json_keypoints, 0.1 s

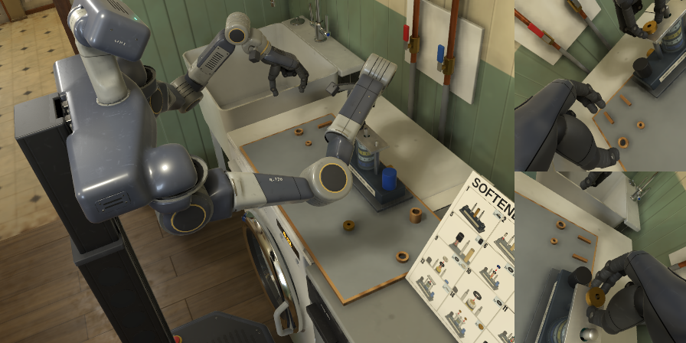R 616 50 1028, 0 0 -100, 24 97 -1, 24, tips 15 27 124, 24 67 125, 7 66 125, -9 40 66, -21 39 59. L 505 252 1065, 0 0 -100, -97 26 0, 60, tips 15 -9 124, 24 -84 125, 7 -85 126, -10 -40 66, -21 -40 59. Base. Camera 44 -940 1839, 20 74 -64, 92 -37 -15
{"right": {"points": [616.5, 50.4, 1147.9, 610.7, 28.3, 1028.0, 621.4, 71.5, 1027.8], "thumb": [15.1, 27.3, 124.0], "index": [24.0, 67.3, 125.5], "middle": [6.6, 66.3, 124.8], "ring": [-9.5, 40.1, 66.1], "little": [-21.4, 38.6, 59.2]}, "left": {"points": [504.8, 252.2, 1185.2, 466.4, 262.7, 1065.1, 543.9, 242.0, 1065.3], "thumb": [15.1, -8.9, 124.4], "index": [24.0, -83.7, 125.2], "middle": [6.6, -84.6, 125.5], "ring": [-9.6, -40.5, 65.6], "little": [-21.1, -39.5, 59.0]}, "base": [0.0, 0.0, 0.000]}

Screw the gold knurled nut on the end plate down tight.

{"right": {"points": [615.5, 51.8, 1147.9, 609.3, 30.8, 1028.0, 622.5, 71.5, 1027.9], "thumb": [15.1, 28.3, 124.0], "index": [24.0, 66.3, 125.5], "middle": [6.6, 67.3, 124.8], "ring": [-9.5, 40.2, 66.4], "little": [-21.2, 38.5, 59.2]}, "left": {"points": [504.9, 253.3, 1185.0, 466.4, 263.8, 1064.9, 544.1, 243.0, 1065.1], "thumb": [15.2, -8.6, 124.5], "index": [24.0, -83.6, 125.2], "middle": [6.6, -84.0, 125.6], "ring": [-9.6, -40.6, 65.2], "little": [-21.7, -39.6, 59.0]}}
